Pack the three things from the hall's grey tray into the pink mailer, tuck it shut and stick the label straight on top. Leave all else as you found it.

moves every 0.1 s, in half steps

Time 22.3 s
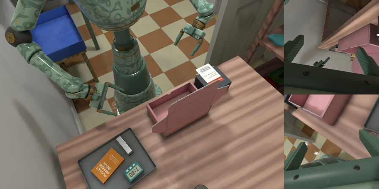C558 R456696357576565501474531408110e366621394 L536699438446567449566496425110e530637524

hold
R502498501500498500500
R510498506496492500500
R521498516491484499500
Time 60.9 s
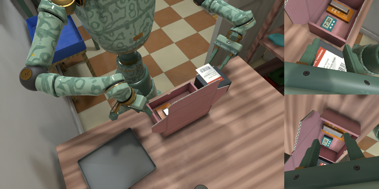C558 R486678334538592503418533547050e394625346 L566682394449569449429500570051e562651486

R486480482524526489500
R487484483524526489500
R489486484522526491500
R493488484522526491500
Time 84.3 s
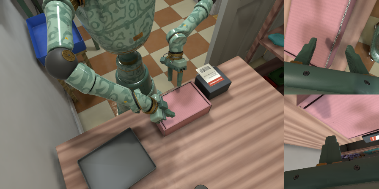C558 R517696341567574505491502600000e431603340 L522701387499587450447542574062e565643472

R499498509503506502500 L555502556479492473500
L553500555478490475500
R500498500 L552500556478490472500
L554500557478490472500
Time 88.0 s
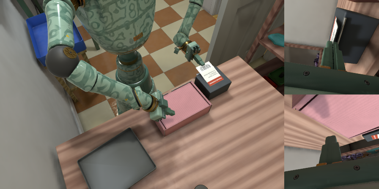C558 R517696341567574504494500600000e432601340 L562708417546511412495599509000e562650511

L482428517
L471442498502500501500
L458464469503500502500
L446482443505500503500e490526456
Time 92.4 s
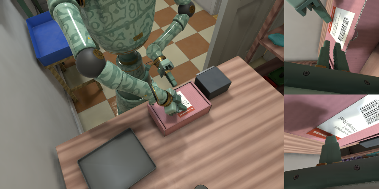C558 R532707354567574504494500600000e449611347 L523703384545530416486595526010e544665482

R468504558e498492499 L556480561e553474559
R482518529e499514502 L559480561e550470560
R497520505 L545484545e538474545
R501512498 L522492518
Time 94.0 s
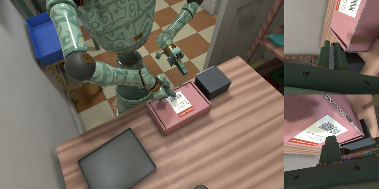C558 R522705370567574504494500600000e440611343 L535699397545529416486596526010e555658495

R497494501
hold
L500500500
R487488499500500500540 L507482504500500500540
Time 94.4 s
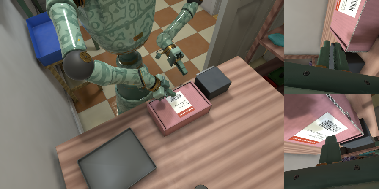C558 R521703370566575504494500600000e440610343 L535699397545529416486596526010e555658495

R463466498500500500540e454482483 L517448511500500500540
R447450495500500500540e427480478 L525426516500500500540
R442446494500500500529e420478481 L527420517500500500517
R444448495e420478485 L523438512
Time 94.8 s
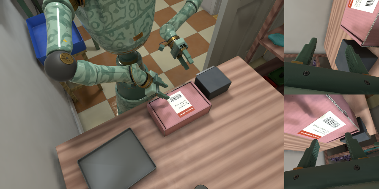C558 R511694369566575504495500600060e427606339 L540685400545530416486595526060e562652500

R446448496e419478489 L511472505
R457460497e435484495
R479480499e471488498
hold
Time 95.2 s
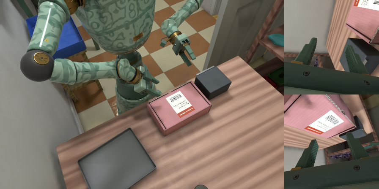C558 R502686368566575503495500600060e414602338 L541681400545530416486596526060e563651501

L502500501
hold
hold
hold
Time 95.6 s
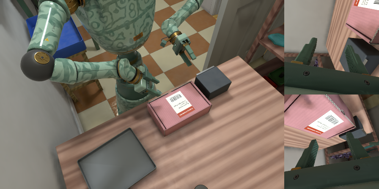C558 R502686368566575504494500600060e414602338 L542681400545530416486596526060e563651501

hold
hold
hold
hold
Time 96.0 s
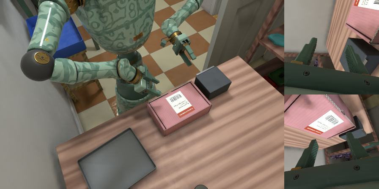C558 R502686368566575504494500600060e414602338 L542681400545530416486596526060e563651501

hold
hold
hold
hold
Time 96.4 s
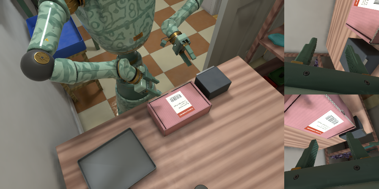C558 R502686368566575504494500600060e414602338 L542681400545530416486596526060e563651501

done
